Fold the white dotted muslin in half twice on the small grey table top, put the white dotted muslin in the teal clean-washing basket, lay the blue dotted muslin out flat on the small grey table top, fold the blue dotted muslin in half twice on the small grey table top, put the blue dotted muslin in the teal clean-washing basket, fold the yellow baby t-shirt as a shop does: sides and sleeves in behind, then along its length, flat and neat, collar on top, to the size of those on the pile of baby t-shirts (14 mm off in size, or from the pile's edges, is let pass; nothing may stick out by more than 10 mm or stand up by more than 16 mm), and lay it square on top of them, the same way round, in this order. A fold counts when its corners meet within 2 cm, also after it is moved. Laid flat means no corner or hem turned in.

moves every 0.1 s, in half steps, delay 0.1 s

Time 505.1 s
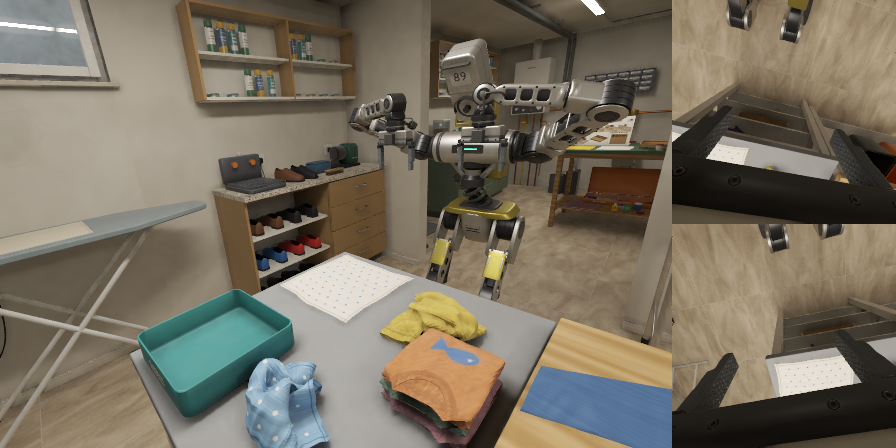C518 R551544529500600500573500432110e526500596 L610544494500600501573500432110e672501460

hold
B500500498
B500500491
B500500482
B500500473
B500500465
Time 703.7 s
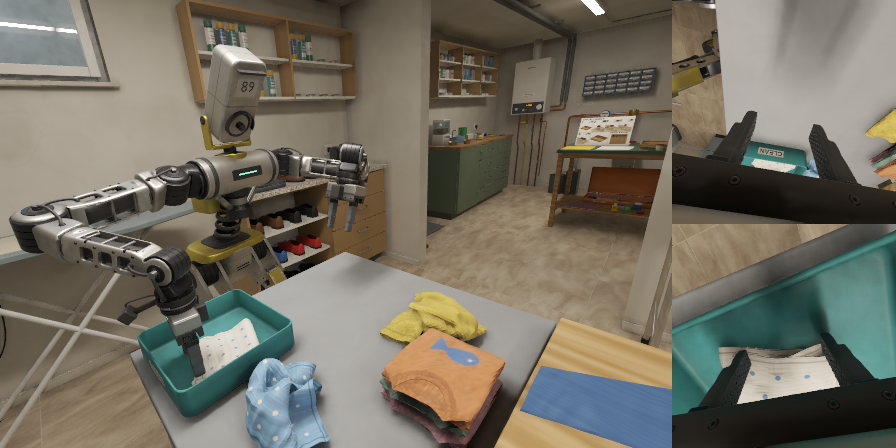C518 R420613380501600498438502579079e351540397 L498575465476594475572500431060e517548545

R494508508
R496506506500502500500
R496506506
hold
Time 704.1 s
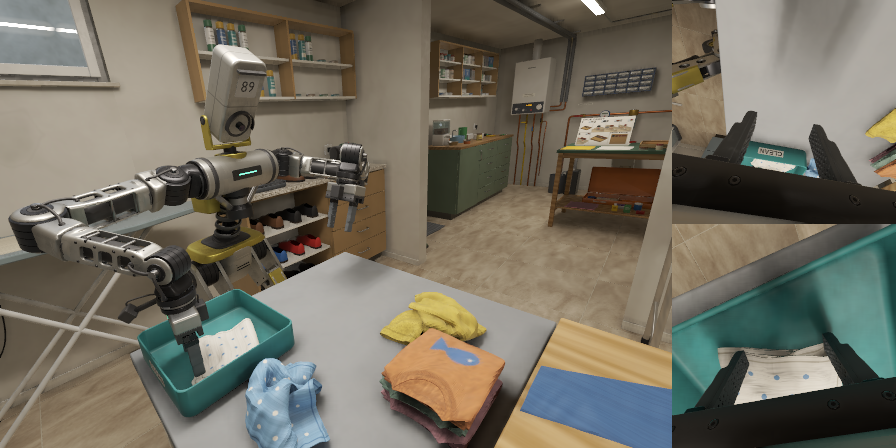C518 R420613381501600498440502580084e351540397 L498575464476594475572500431060e517548545

hold
hold
R498500502
R498494502
R498484500
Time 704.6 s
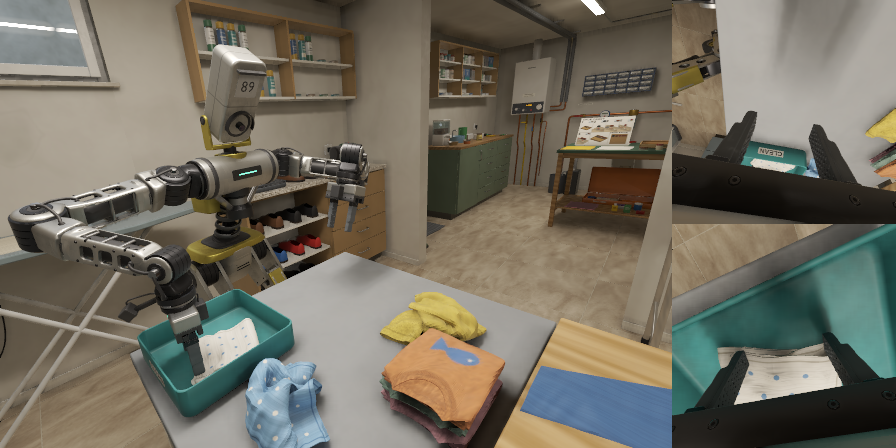C518 R420612381501600499440502580084e351539397 L498575464476594475572500431060e517548545

R496476502502502500493
R490476506502504498500
R482480511504506496496
R477484513506508494500
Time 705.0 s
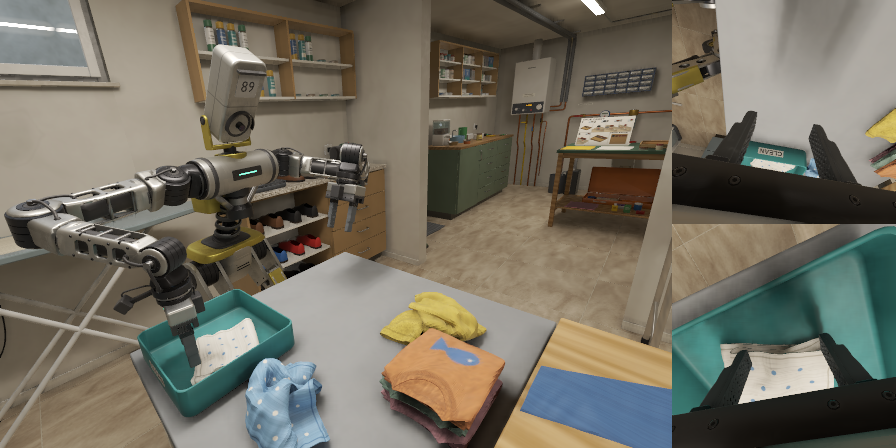C518 R418607383503600500442501581075e348537399 L498575464476594475572500431060e517548545

R475488515506508494497
R477490515506508494500
R479492515506508494500
R482492511504506496500
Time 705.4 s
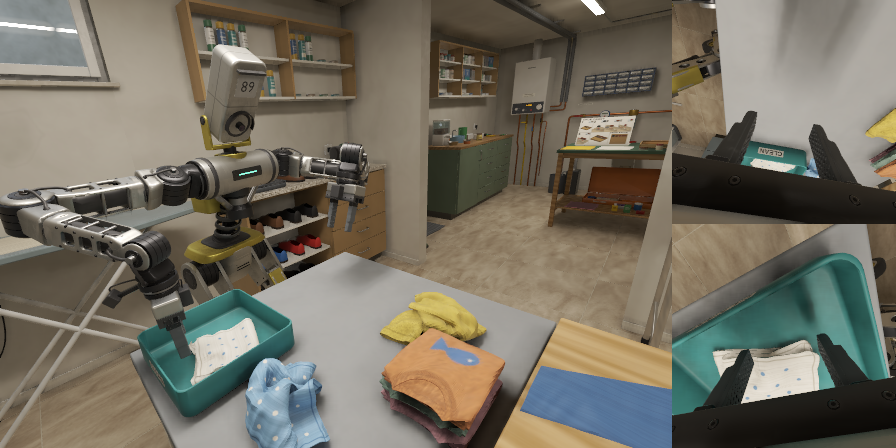C518 R413605386508600504447501585072e341532403 L498575464476594475572500431060e517548545

R488494507504504498500e484496511 Le500498500
R494498504
R498498500500500500497
R498500500500500500500
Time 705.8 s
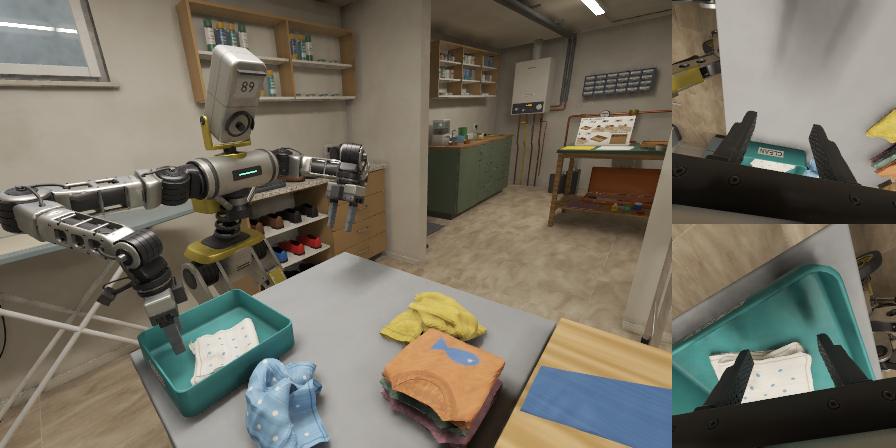C518 R411604387509599505449500586070e339531404 L498575464476594475572500431060e517548545

hold
hold
hold
R502500502500506496500
R504500502500512492500
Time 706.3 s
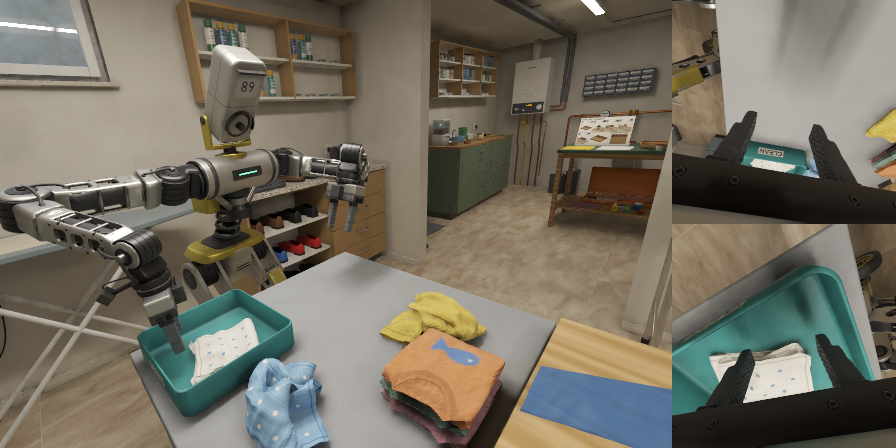C518 R411604387509599505449500586069e339531404 L498575464476594475572500431060e517548545

R506498504502518490500
R508498504501524486503
R508498504501528484500
R508498506501528484500
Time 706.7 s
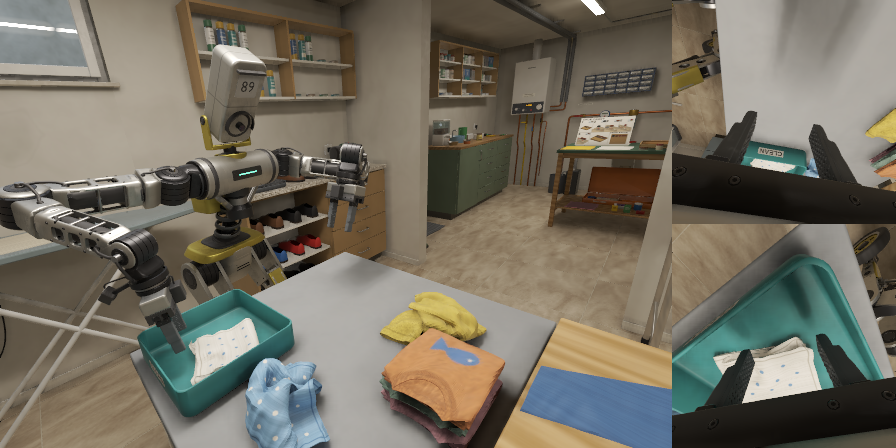C518 R413604388520598503466504594072e336529407 L498575464476594475572500431060e517548545

R508498506501528484500
R508498504501528484500
R508498504501528482500
R508498506501530482500
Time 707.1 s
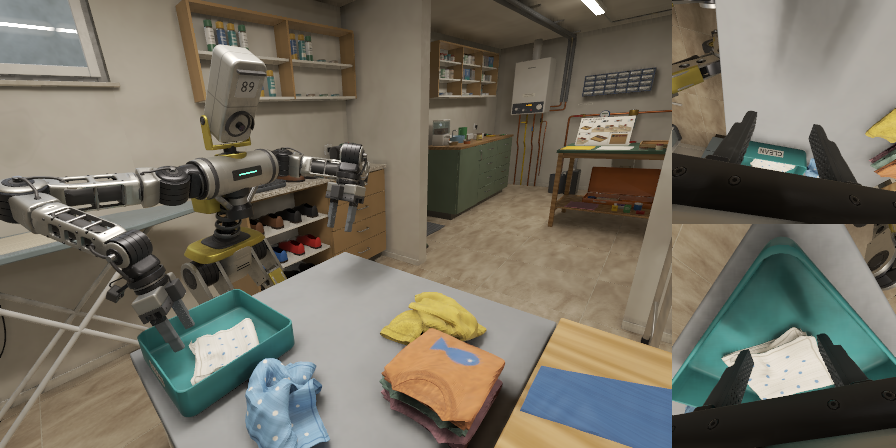C518 R414603389531595499484506599072e332526410 L498575464476594475572500431060e517548545

R508498506503530484500
R508498506503528484500e485496515
R508500504501528484500e485502515
R510498504499528482503e491498512
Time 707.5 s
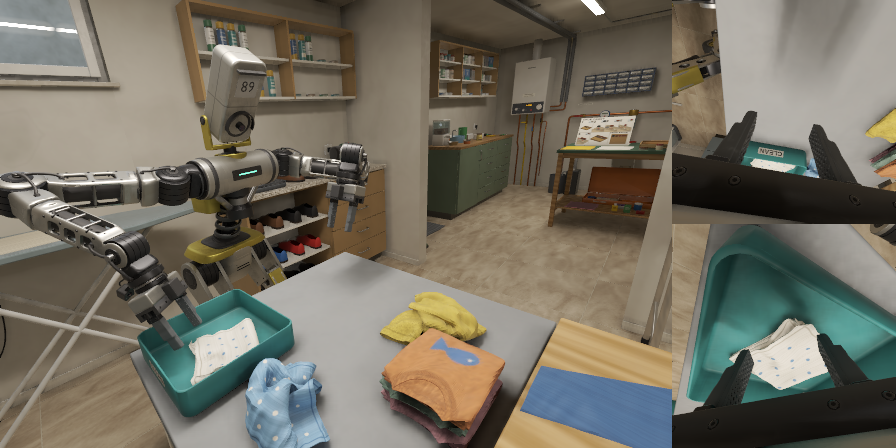C518 R416603390542591493507505600072e329525414 L498575464476594475572500431060e517547545

R510500504501528484500
R508500506501528484500
R508498506501528484500
R508498504501526486500
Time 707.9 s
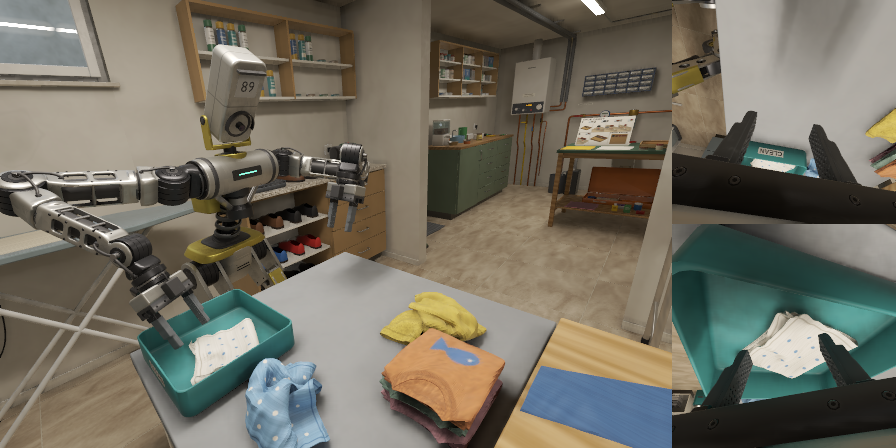C518 R418603391550585483528503596075e327524416 L498575464476594475572500431060e517548545

R504506502502516490500
R502514502
R500512500500502498500
hold
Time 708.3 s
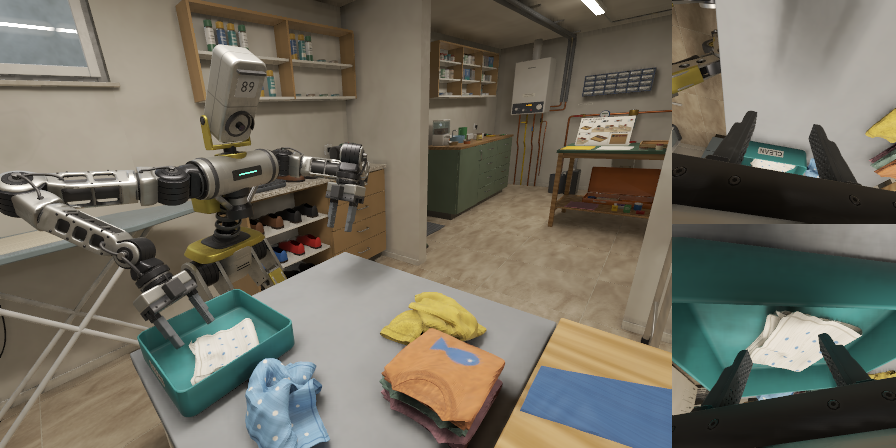C518 R419604391553582479537500593075e327525415 L498575464476594475572500431060e517548545

hold
hold
R502494498
R504490496
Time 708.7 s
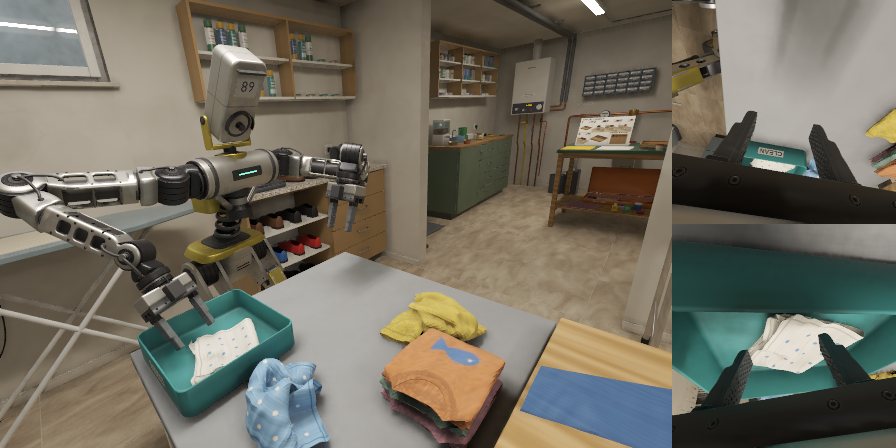C518 R419604391553582478538500593075e327525416 L498575464476594475572500431060e517548545

R504488496
R504488496
R504488496
R506488496
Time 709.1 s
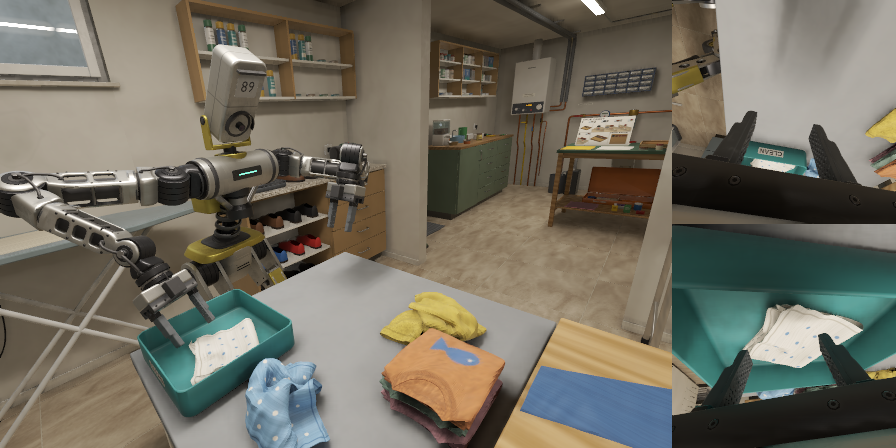C518 R420602390553582478538500593075e327525416 L498575464476594475572500431060e517548545

hold
hold
R500498500
hold
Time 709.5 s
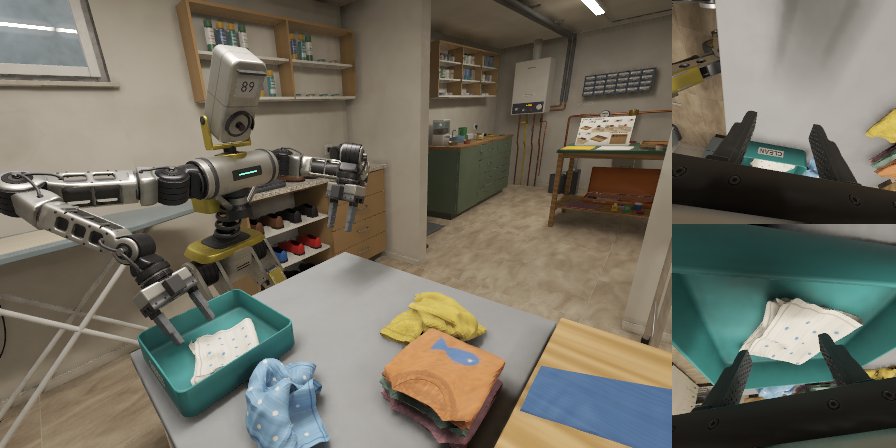C518 R420601390553582478538500593075e327525416 L498575464476594475572500431060e517548545

R500500500
R500500500500500502491
R496502500502500506500
R490502502505502512485
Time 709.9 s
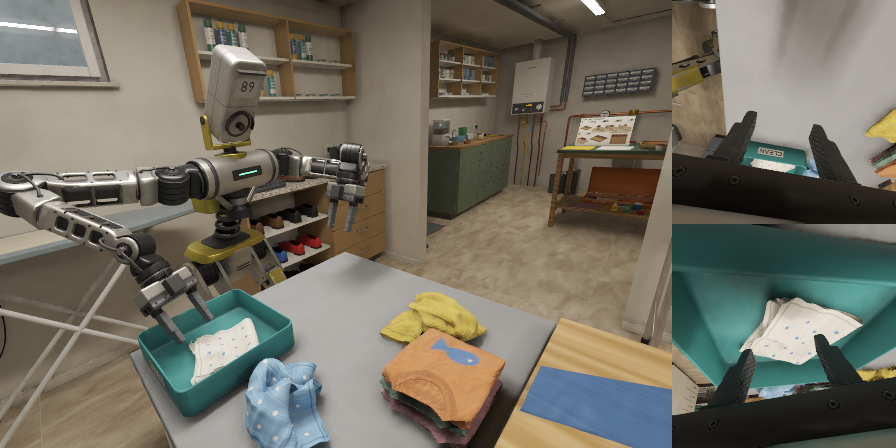C518 R420601390552583479538500593066e327525415 L498575464476594475572500431060e517548545

R484502505509502520500
R482502505511502524484
R482504505511502526500
R480506505511502528486
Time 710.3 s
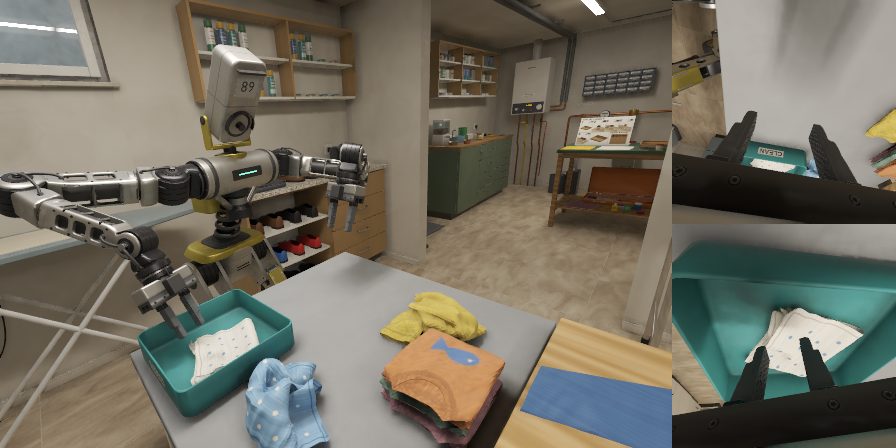C518 R416601391537591484539500592036e330525413 L498575464476594475572500431060e517548545

R482508505511502530500
R486508505511502530488
R490512504511504528500
R492516504511504528491
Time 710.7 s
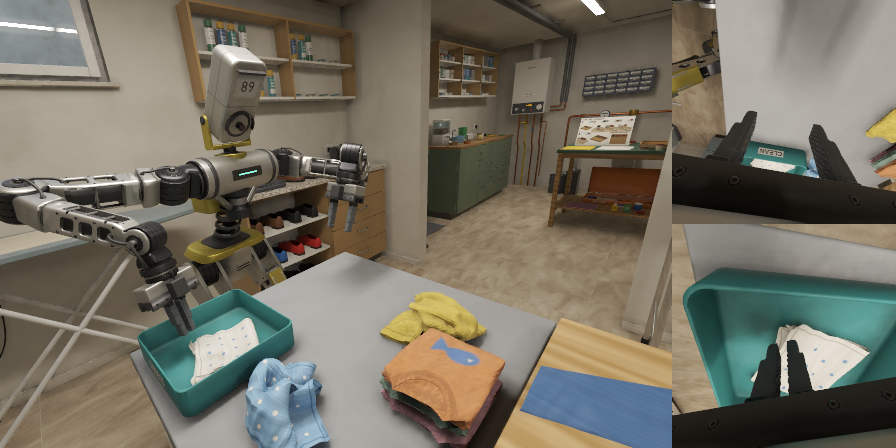C518 R413603392517598492541500591009e335529407 L498575464476594475572500431060e517548545

R494522502513506527500
R496528502511506526500
R500524502507502516500
R502516502
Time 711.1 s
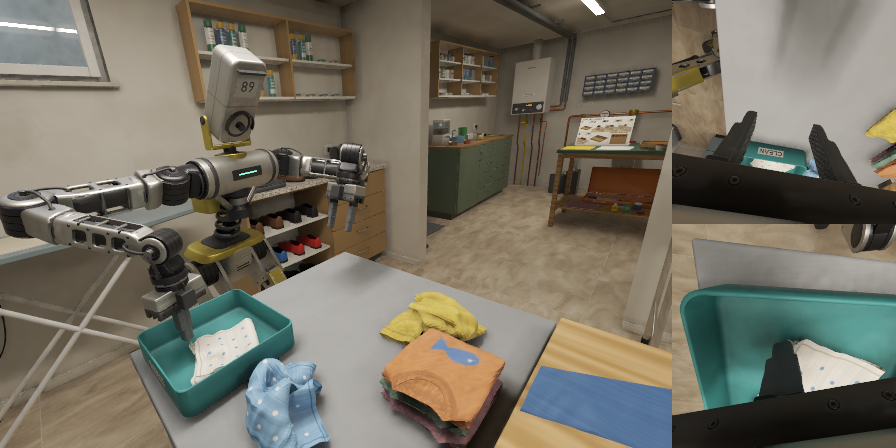C518 R413608393500600500544500590000e343534401 L498575464476594475572500431060e517548545

R502510502
R502510502
R502512502
R502512502
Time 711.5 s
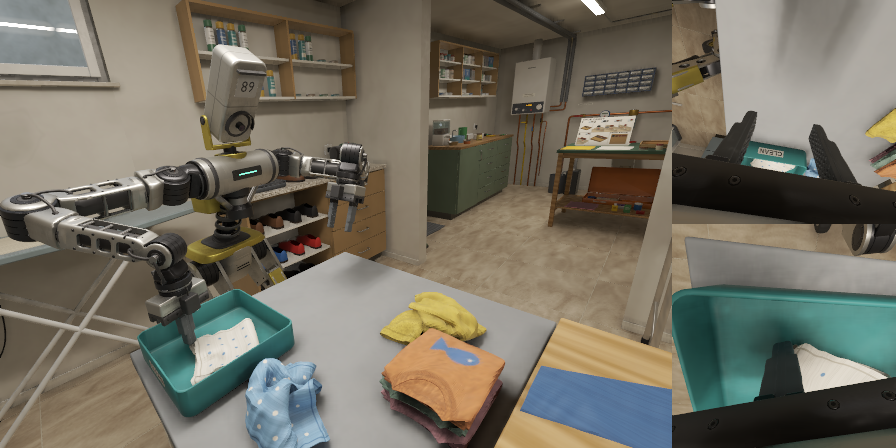C518 R413611393500600500544500590000e344535401 L498575464476594475572500431060e517548545

R502512502
R500510502
R500508500
R500506500
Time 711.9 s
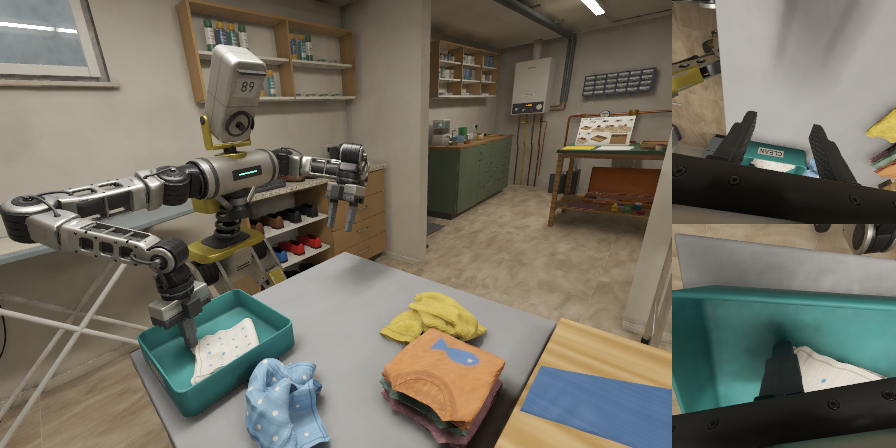C518 R413613393500600500544500590000e345535400 L498575464476594475572500431060e517548545

hold
hold
R500496500
R500488500500500500510
R500476500500500498507
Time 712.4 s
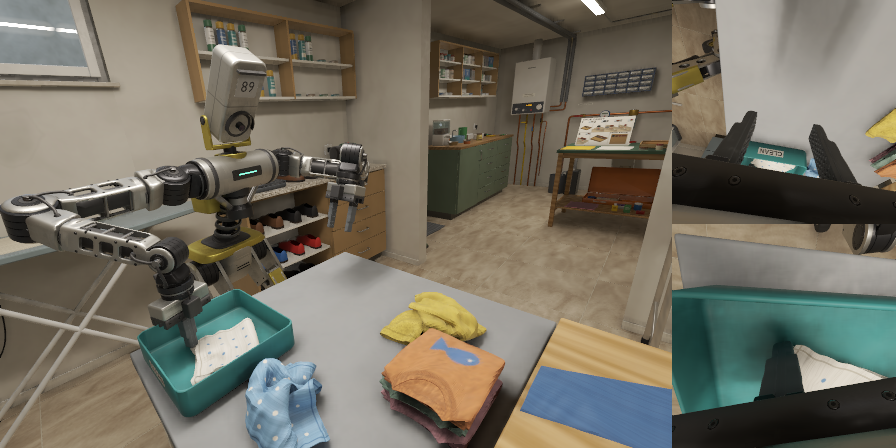C518 R413612393500600500544500590007e345535400 L498575464476594475572500431060e517548545

R502468498498500496518
R508470496495498488500
R514478493493496482540
R514484491491496480540
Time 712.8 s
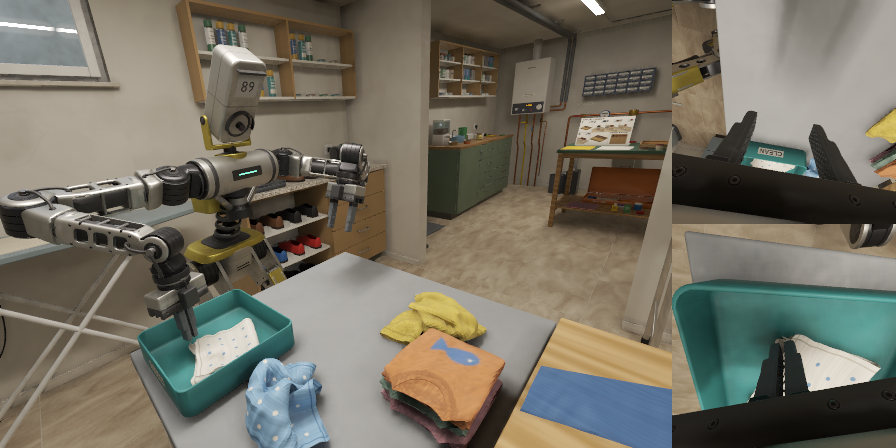C518 R415606392508600497542500591004e341532403 L498575464476594475572500431060e517548545

R514486491491494478540
R512488493491494478540
R512490493491496480540
R510492494493496484533
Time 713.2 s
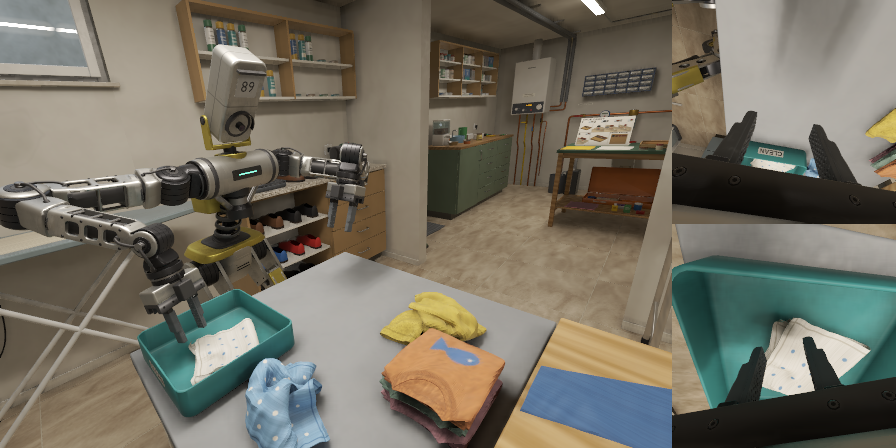C518 R417603391523597490539500592052e336529406 L498575464476594475572500431060e517548545

R508494496495498488500e484500511
R504496498498498494500
R502498500498500498500
hold
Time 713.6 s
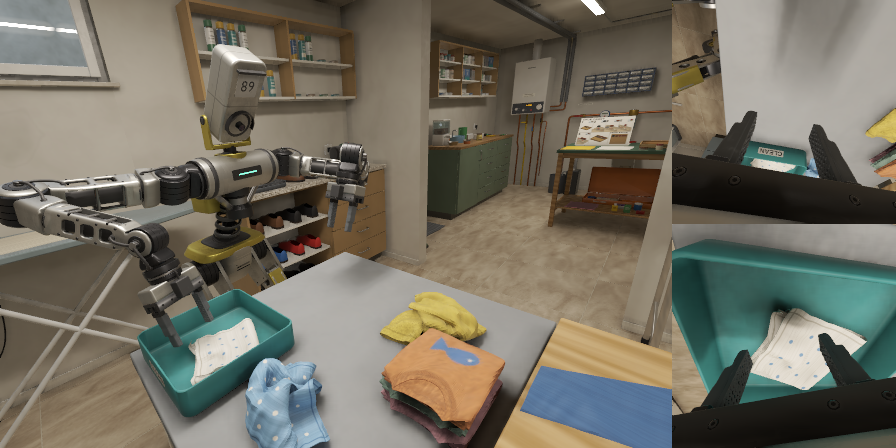C518 R418602390528595488538500593076e335529408 L498575464476594475572500431060e517547545

R500500500500500500500
hold
hold
hold
R502486498502486504500
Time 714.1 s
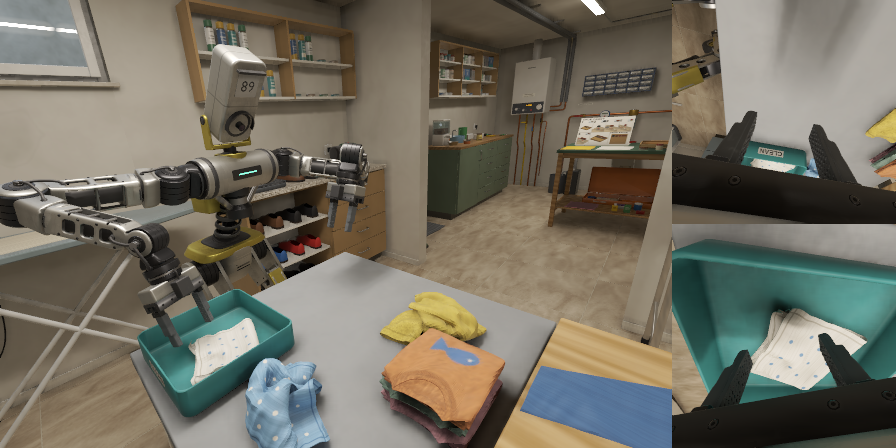C518 R418602390529595488538500593076e335529408 L498575464476594475572500431060e517547545

R506472498504472508497
R514462495505456512500
R522460491503444514497
R529464487499438514500
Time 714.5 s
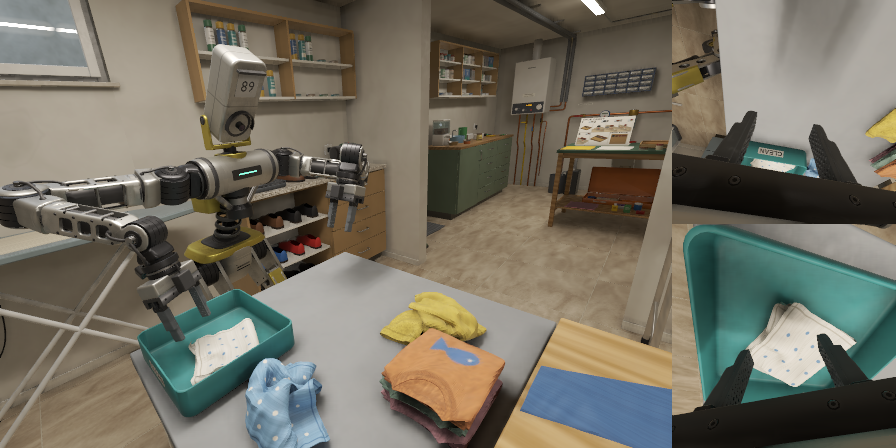C518 R420596389524597497514499599070e339531404 L498575464476594475572500431060e517547545

R535470486497434514497
R541476484495432512500
R547482482494432510497
R551486482492432510500
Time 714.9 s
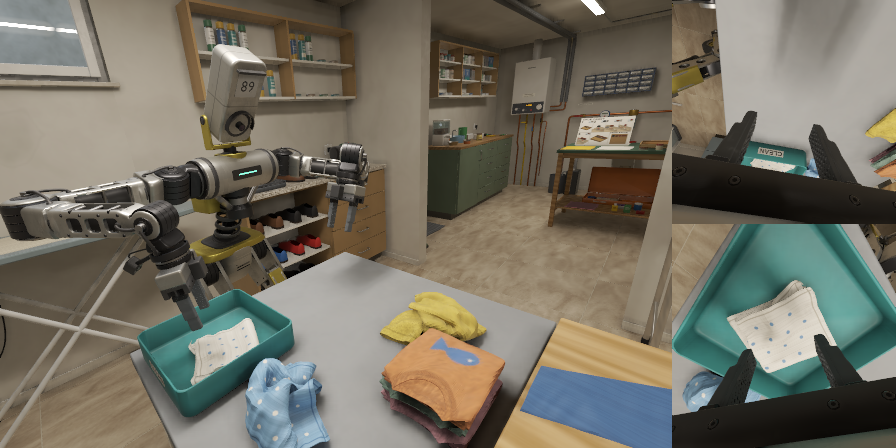C518 R428590386514599504465501594064e352536397 L498575464476594475572500431060e517547545

R555488482490432510497
R555490482490432508500
R555492482492432506497
R555492482492432506500
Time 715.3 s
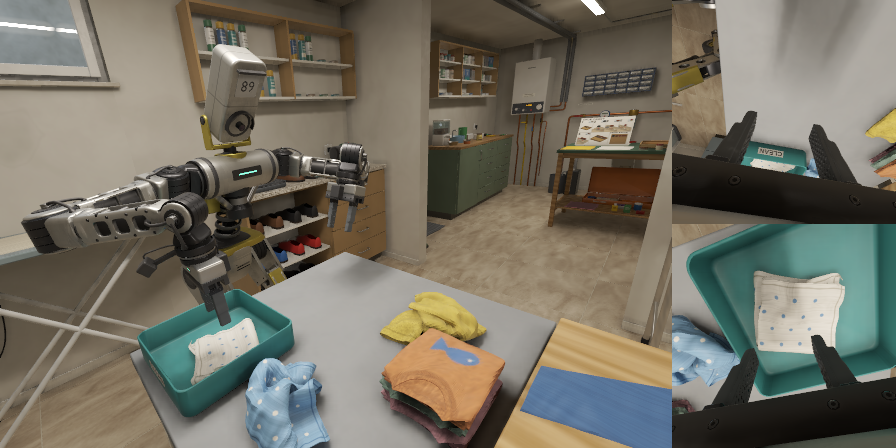C518 R440587382505600503424501565058e369541392 L498575464476594475572500431060e517547545

R555494484492432506497e572498491
R553496486494430504500
R553500486496430500497
R550506488498430500500
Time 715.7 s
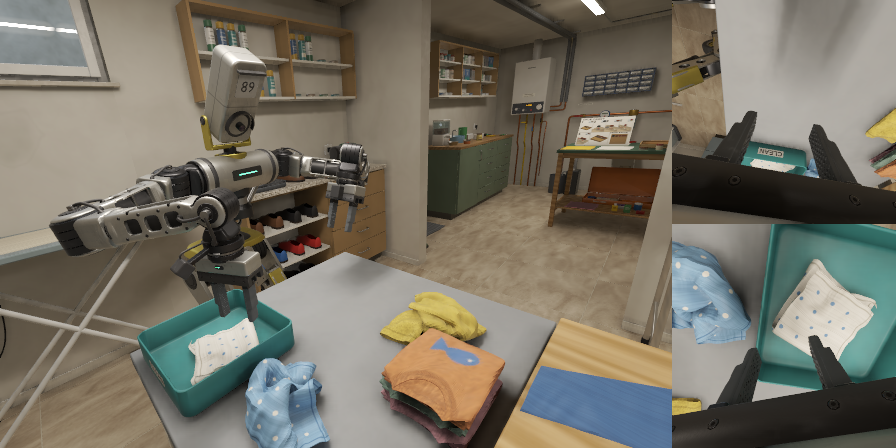C518 R453586378500600500401500513052e383541390 L498575464476594475572500431060e517548545

R548510488500432500500
R544516490500432500500
R540524492500430498496
R536528494500430498500
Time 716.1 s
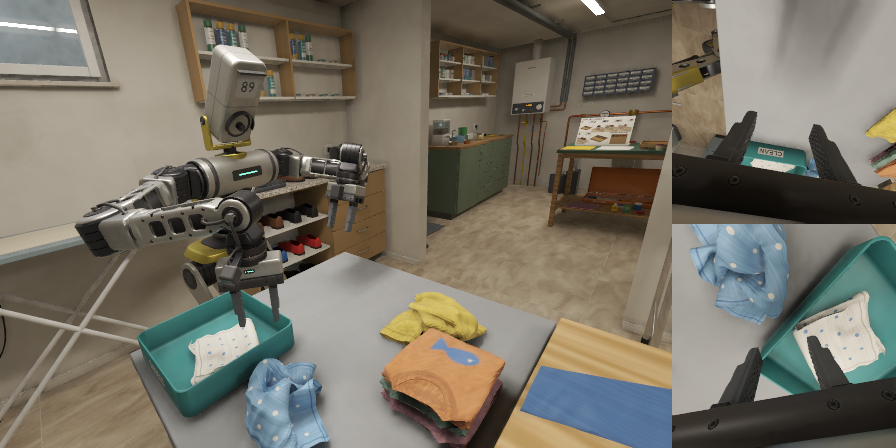C518 R462589376500600500405500468048e393542391 L498575464476594475572500431060e517548545

R534528495500430500500
R530528497498434500500
R526530497498438498500
R520526497500448500500
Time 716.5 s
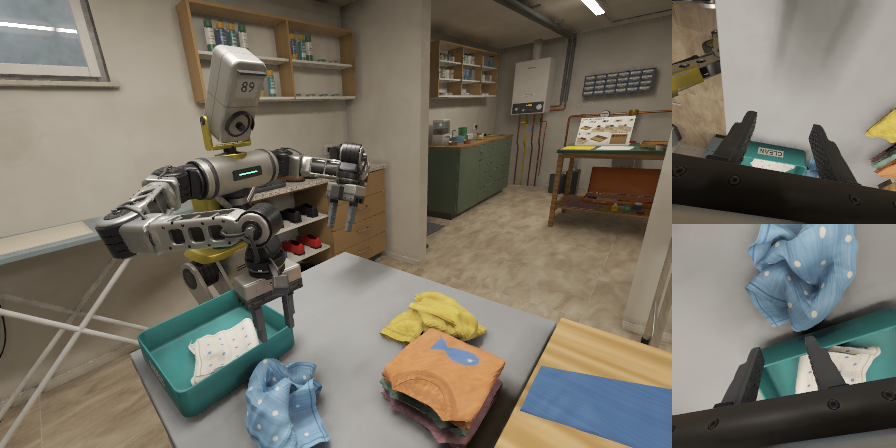C518 R469596375500600500436500423048e399545392 L498575464476594475572500431060e517548545

R516520499500462500497e516498503
R508510502500480500500
hold
hold
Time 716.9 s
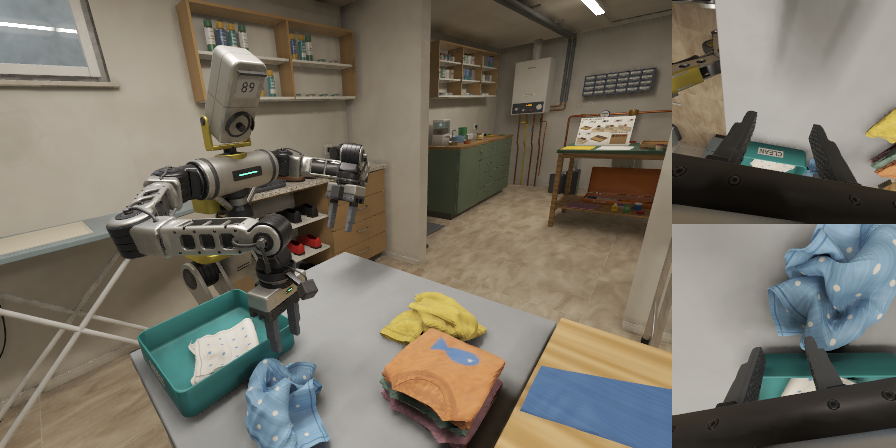C518 R471598375500600500451500413045e402544393 L498575464476594475572500431060e517548545

R500500500
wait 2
R500508500
R498516502500500500497
R498526502
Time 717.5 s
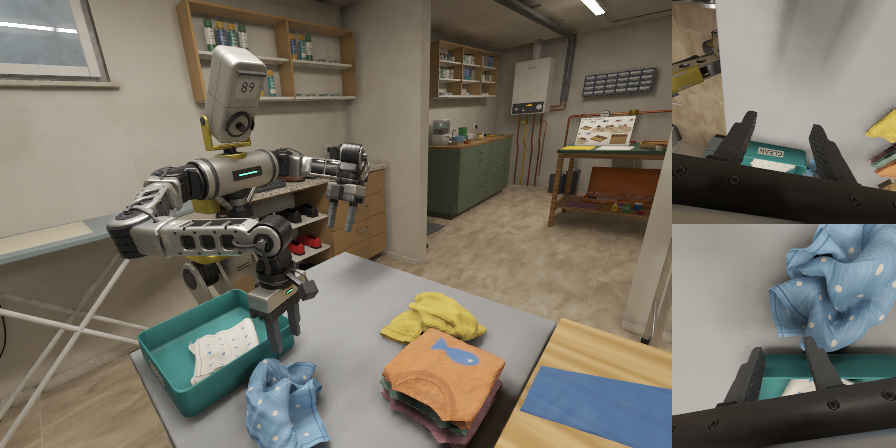C518 R471600375500600500451500413043e402545393 L498575464476594475572500431060e517548545

R498530502498500500495
R500534502
R498536504
R498538504
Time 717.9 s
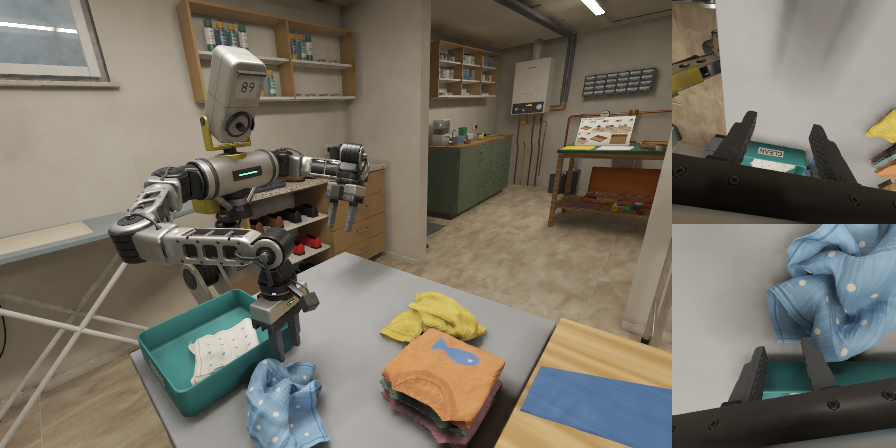C518 R471607375500600499451499413038e401548393 L498575464476594475572500431060e517548545

R498536504498500500500
R500524502
R500514500500500500497
R500508498500500500500
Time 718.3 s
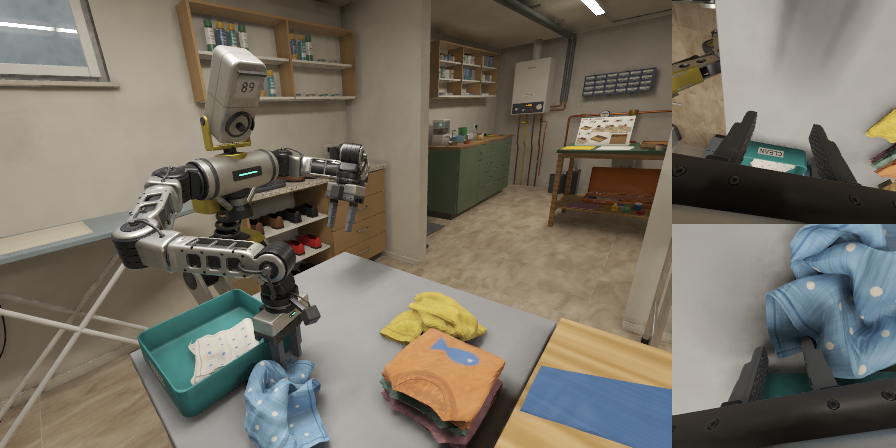C518 R471613376499600498451498413037e401550394 L498575464476594475572500431060e517548545

R500510500
R500510500
R500508500500500500496
R498506498
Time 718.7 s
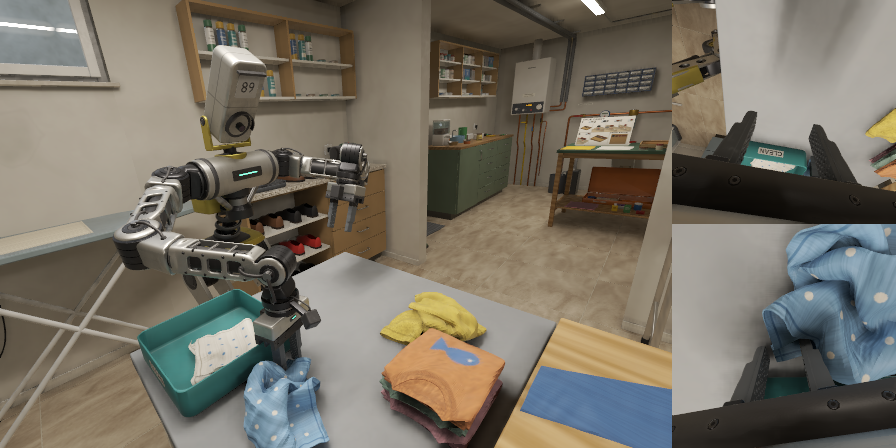C518 R471614376500600498451498413031e402551394 L498575464476594475572500431060e517548545

R498506498500500502496
R496506496
R496506496500500500492
R496506494
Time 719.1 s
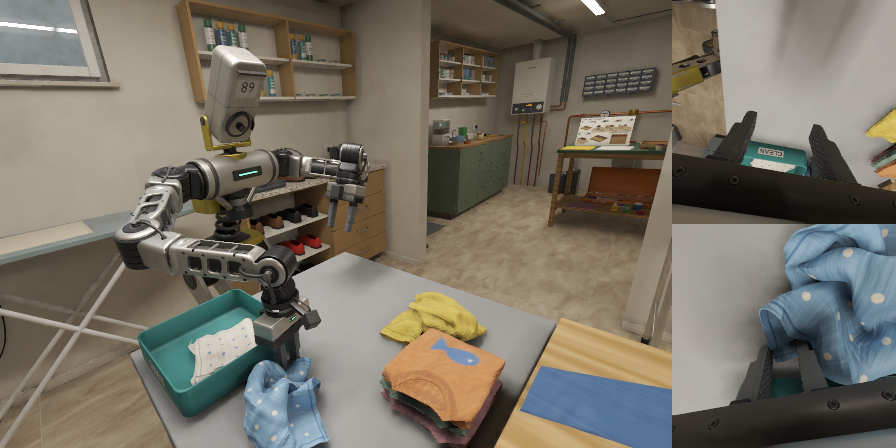C518 R470614375499600497451497413019e401551394 L498575465476594475572500431060e517548545

R496506496500500502497
R496506494
R496506494500500502496
R494506494
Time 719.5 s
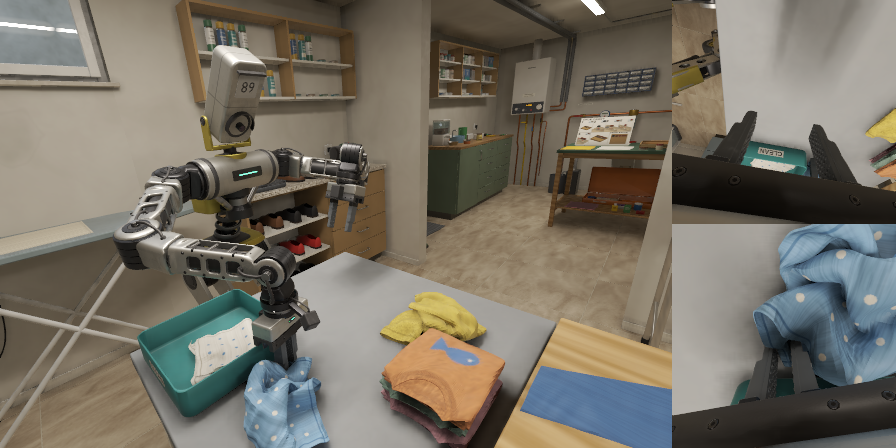C518 R470614374499600497451497413012e402551394 L498575465476594475572500431060e517548545

R496506494500500500496
R496506494
R496506494502500500497
R494506494
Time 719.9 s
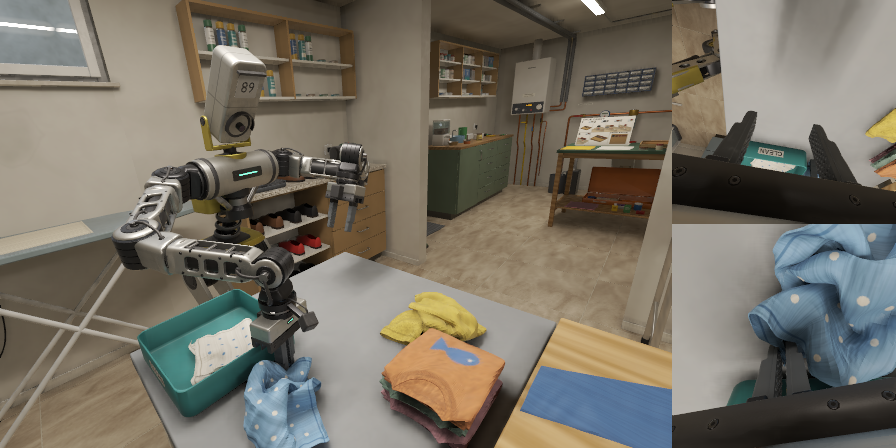C518 R470614373499600497451497413003e401551394 L498575465476594475572500431060e517548545

R494506494500500502505
hold
hold
R498506500500500500495
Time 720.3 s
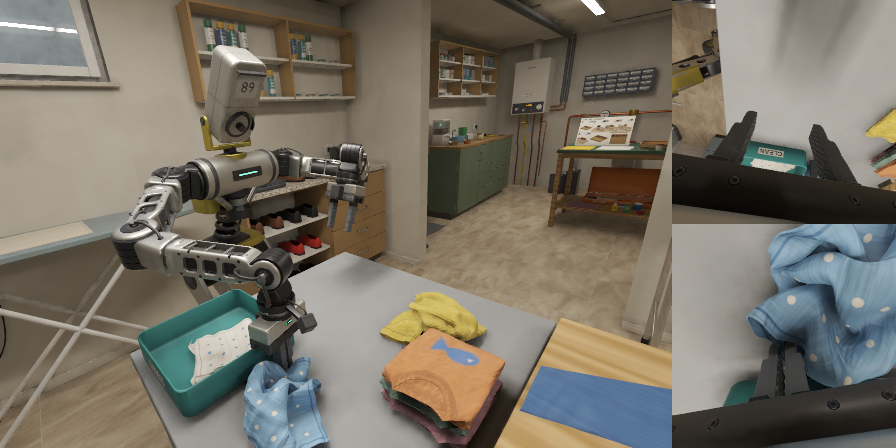C518 R469614373499600497451497413005e401551394 L498575465476594475572500431060e517548545

hold
hold
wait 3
R500496500502502502500
R500486502
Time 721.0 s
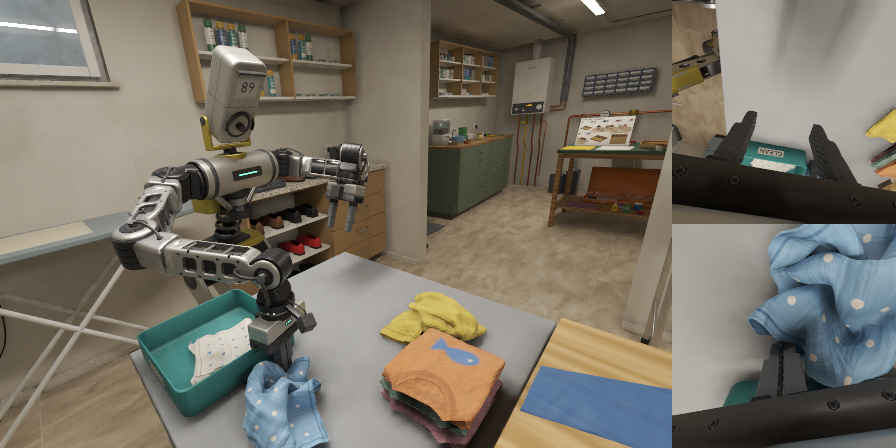C518 R469614373499600497451497413002e401551394 L498575464476594475572500431060e517548545

R504474504502504500500
R506464504502506498500
R508458504
R508456506502506500500
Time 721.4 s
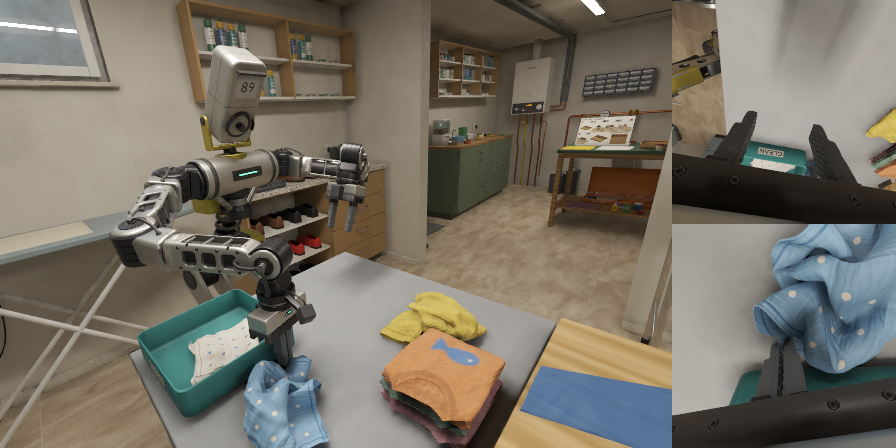C518 R470606373499600499448499415002e401548393 L498575464476594475572500431060e517548545

R508458506502506500500
R506462506502506500500
R504470504
R504476502502502500500
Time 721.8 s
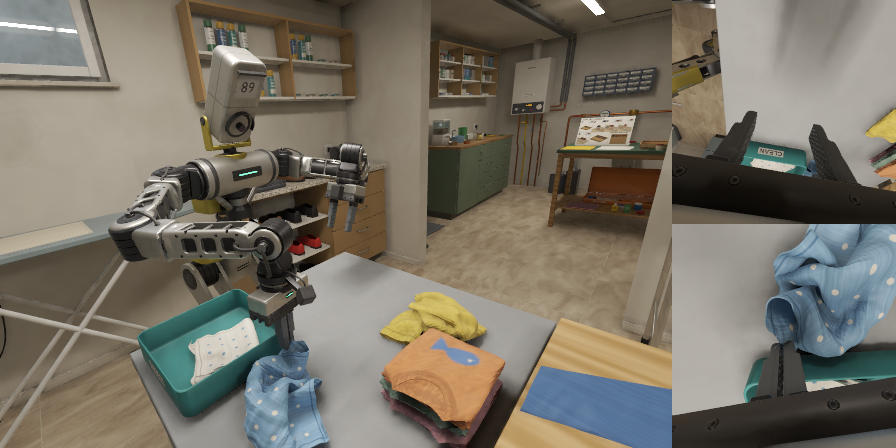C518 R472598374500600500445500417002e402546393 L498575464476594475572500431060e517548545

R504488502500502498500
hold
R498500500
hold
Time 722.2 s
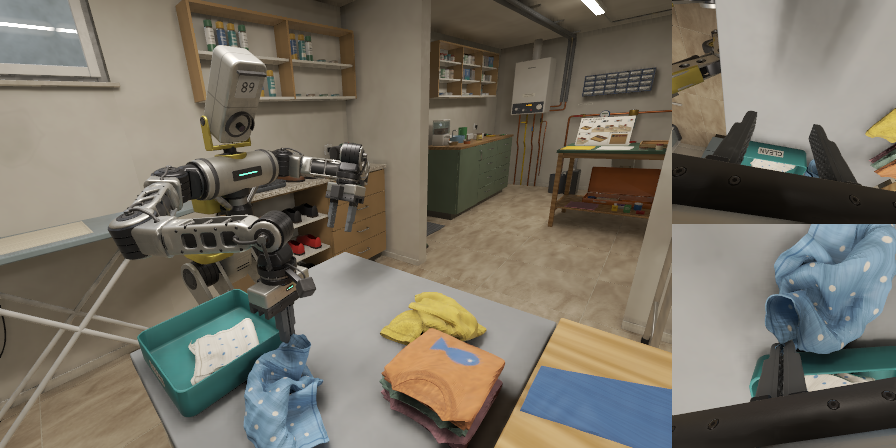C518 R472597375500600500444500417002e402545393 L498575464476594475572500431060e517548545

R500498498
R502484492500504498500 L502498500498500502500
R503464486500510494500 L504498502
R505442478500516490500e496470494 L506496504496498504500
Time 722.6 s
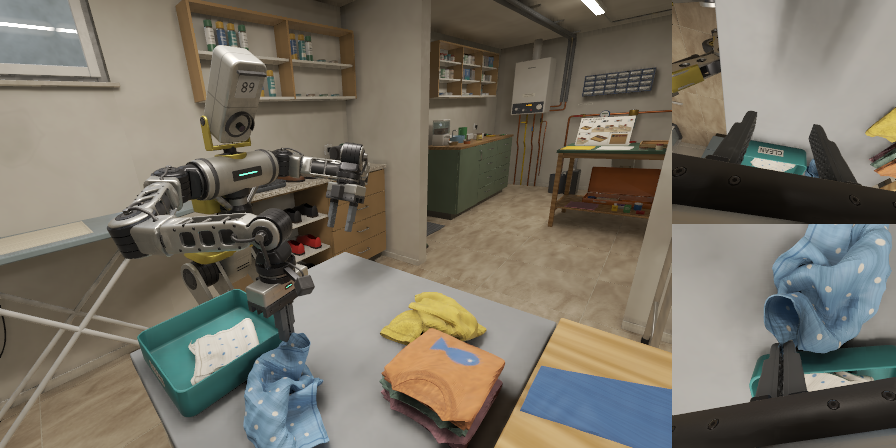C518 R472593373502600499441501419002e402544393 L499575465475593475572500431060e517548546

R509428474499520488500 L506496504492496506500
R511420475499524488500 L508496504492496508500
R511416477499528488500 L508496504492496508500
R511412481499530486500 L508492504490496508500
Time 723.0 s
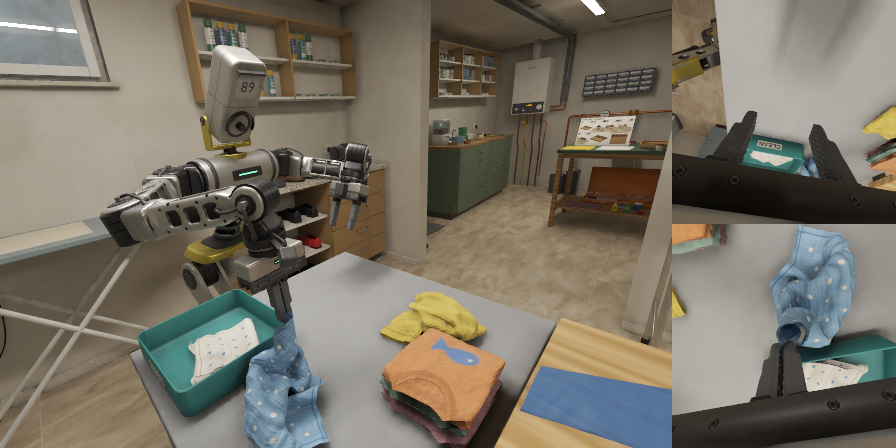C518 R474577368511599498428506431002e401537392 L500574465471590469574501433060e517550550

R509410488501532486500 L506494506490498508500
R506412494503534488500 L508494506490496508500
R504414498503534488500 L508494504490496506500
R504420504507534488500 L508496504492496506500
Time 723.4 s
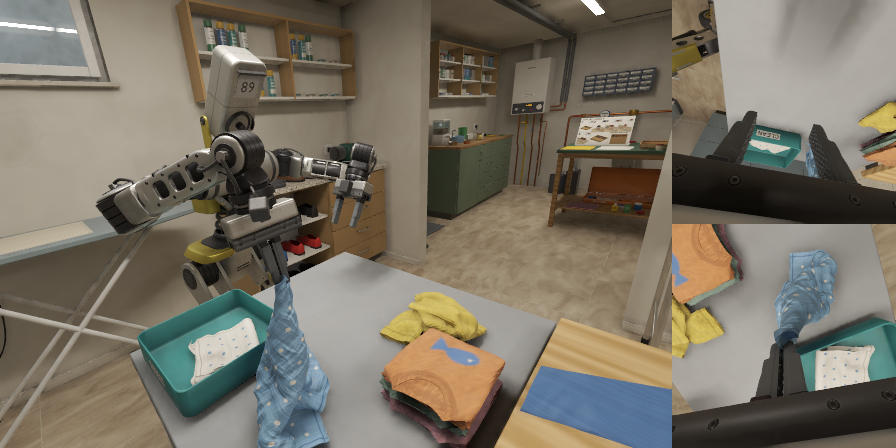C518 R476558366520598496415515450002e402530392 L502572466467586462576500435060e517552554

R506426508512532489500 L506496504492496506500
R508432510514530491500 L506496504492496506500
R510436510516530491500e512468509 L504496504492496506500
R511440512518532489500e508470508 L504496502494496506500
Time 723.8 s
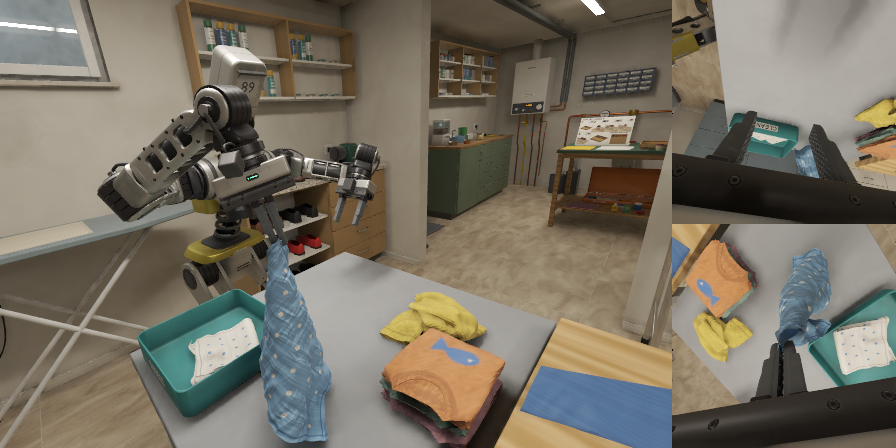C518 R477542368527596500407526473002e405524394 L503571467464582456578500437060e517553558

R511442514518530489500 L504498502494498504500
R511446516520530489500 L506498502492496504500
R513448517520530489500 L504496504492496506500
R513452517518528489500 L504496504494496506500
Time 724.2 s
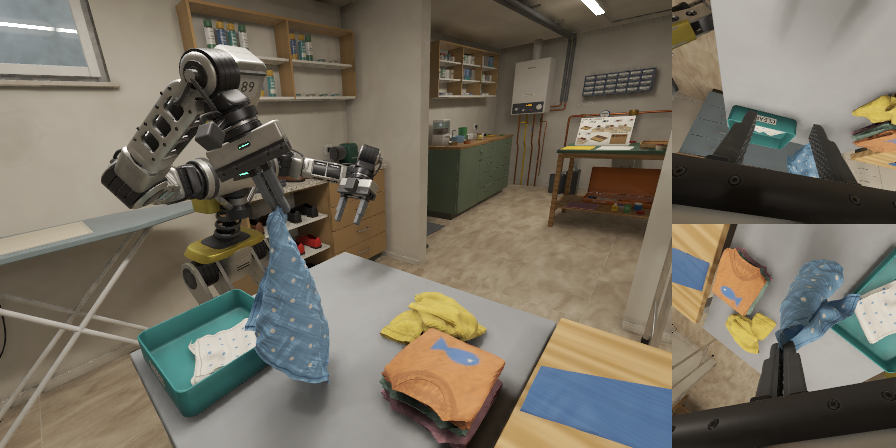C518 R480530371535593506406535499002e407519395 L504570468462578451579500439060e516555561

R515454519518528489500 L504496502494496504500
R515460519517530487500 L506496502492496504500
R515464523515530485500 L506496502490496506500
R511468530515530485500 L506496502490496506500
